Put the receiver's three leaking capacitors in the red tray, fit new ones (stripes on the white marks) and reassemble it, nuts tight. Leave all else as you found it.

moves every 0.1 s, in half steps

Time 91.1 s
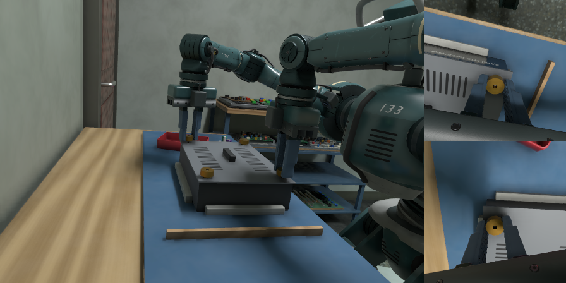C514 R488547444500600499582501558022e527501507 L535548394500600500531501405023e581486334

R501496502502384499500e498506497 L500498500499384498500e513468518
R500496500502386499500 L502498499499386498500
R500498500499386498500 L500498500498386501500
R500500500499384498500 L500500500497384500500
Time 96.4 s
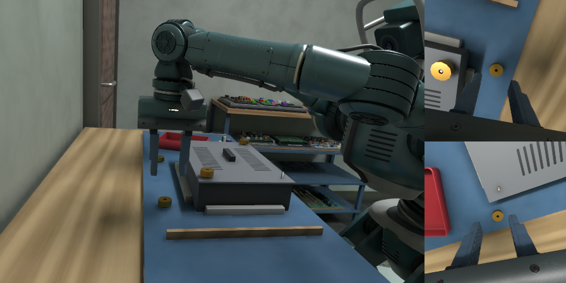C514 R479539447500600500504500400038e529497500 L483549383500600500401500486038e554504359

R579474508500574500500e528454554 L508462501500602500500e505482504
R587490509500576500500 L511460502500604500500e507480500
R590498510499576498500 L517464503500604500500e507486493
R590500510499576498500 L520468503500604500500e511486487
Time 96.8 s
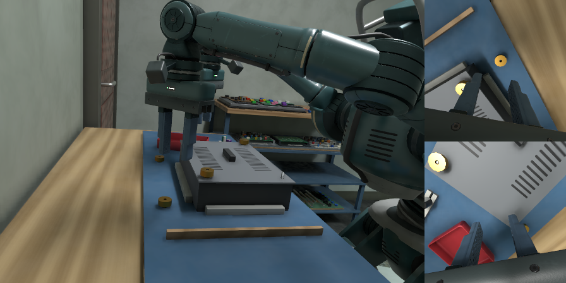C514 R498537449499600499449499414038e535488512 L486541384500600500420500560038e555500359

R590500510502576499500 L528476502500602500500
R587498509502574499500 L535484505502602499500
R585500509500576500500 L538492505502604499500
R575500508499576498500 L539496507500604500500
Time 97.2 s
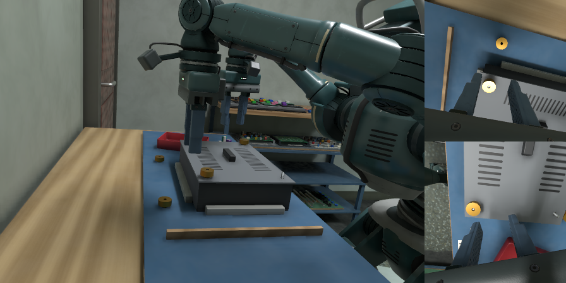C514 R517537451499600500411499455038e543481520 L493538385500600500485500599038e558499352

R558500506499576498500 L539500507500604500500
R540500504500570500500 L533500506500594500500
R521500502502544499500 L520502503500558500500
L507500500499520498500
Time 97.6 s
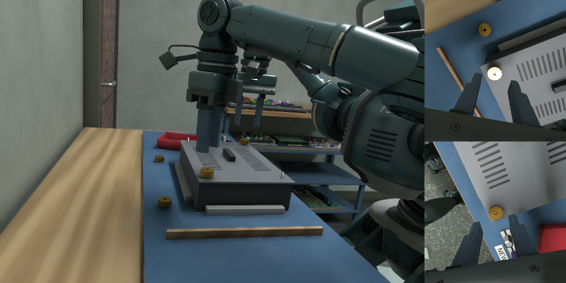C514 R524536451500600500400500493038e548476522 L499538386500600500539500592038e561500346

hold
L500500500500500500500
hold
hold
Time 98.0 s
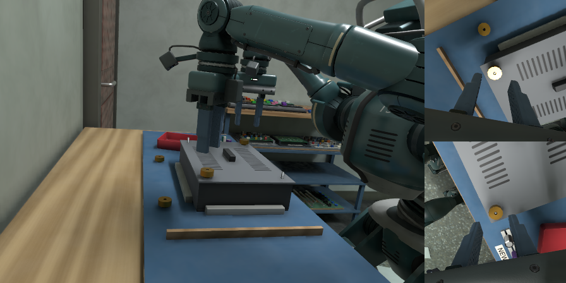C514 R524537452500600500400500493038e548476522 L499538386500600500540500592038e561500346

R500514500500514500500e506494498 L502514499500504500500
R500530503500528500500 L505528497500510500500e505504489
R501540502500526500500 L505540497500510500500e502514486
R500544500500520500500 L502544499500506500500e499518488
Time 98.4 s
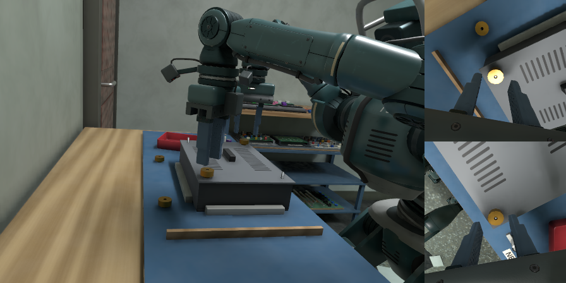C514 R524543452500600500400500509038e548476521 L500544385500600500545501589038e562502344

R500538500 L500540500
R500526500 L500528500
R500512500 L501514502
hold
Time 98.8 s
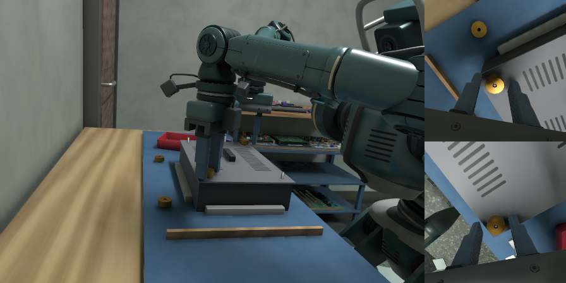C514 R524548452500600500401500512038e547477521 L500549386500600500546501589038e561505343

R500500500
hold
R500500500498500501462 L499500498500502500462
hold
L500500500
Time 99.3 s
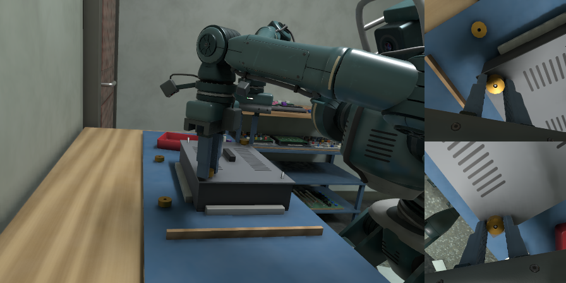C514 R524548452499600500401500512023e547477521 L500549385500600500546501589024e561505343

hold
hold
hold
R503500500502492499500 L500500500500492500500
R502500499502452499500 L500500500500452500500
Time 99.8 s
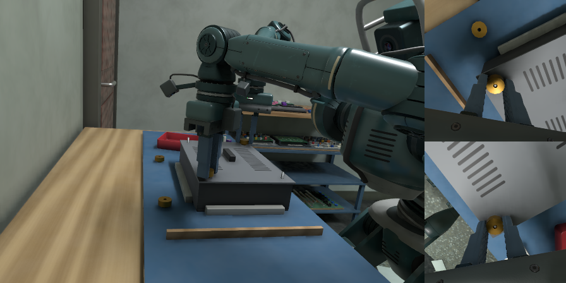C514 R524548452499600500401499511022e547477521 L500549385500600500545501589023e561505343

R502500499502410499500 L500500500500410500500
R502500499499388498500 L500500500500390500500
R503500500499384498500 L500500500500386500500e505482504
R503500500500384497500 L500500500500386500500
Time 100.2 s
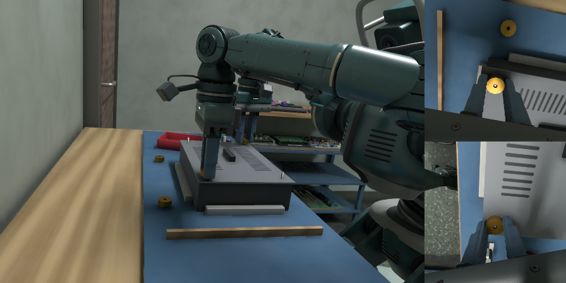C514 R524548452499600500420499440022e542483524 L500549385500600500471500596023e562502344

R504500499500386497500 L502500499500388500500
R504500499500386497500e485526506 L502500499500388500500
R504500499500384497500 L502500499500386500500
R504500499500382497500 L502500499500386500500
